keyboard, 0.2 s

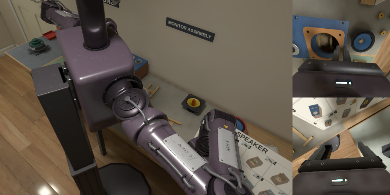R 221 787 395, 0 100 0, 46 0 -89, 110. L -183 822 1054, 0 100 0, -60 0 -80, 10. Base. Camera 979, 1 71 70, 100 -2 0

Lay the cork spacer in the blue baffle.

L> f4 x2
